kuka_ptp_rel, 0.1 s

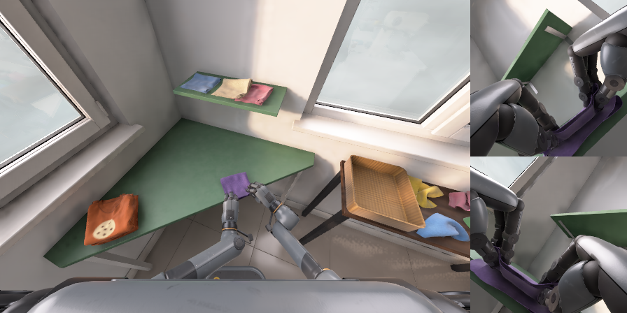R joints -5 14 -28 65 -22 43 29, 496 -68 807, 58 58 -58, 45 37 81, 0, tips 15 37 123, 24 49 124, 6 49 125, -13 48 121. L joints -3 13 -59 84 82 61 -69, 461 8 807, 82 2 -57, -57 2 -82, 0, tips 14 -38 124, 24 -49 125, 6 -51 126, -13 -47 121. Torso joints 772. Base. Head 0 50. Camera 127 0 1521, 64 0 -77, 0 -100 0

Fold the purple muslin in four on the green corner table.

R: PTP_REL {A1 0.01, A2 0.02, A3 0.00, A4 -0.05, A5 0.03, A6 0.05, A7 -0.01}
L: PTP_REL {A1 0.00, A2 -0.03, A3 -0.07, A4 -0.18, A5 -0.09, A6 0.09, A7 0.15}
L: GRIP(0.1)
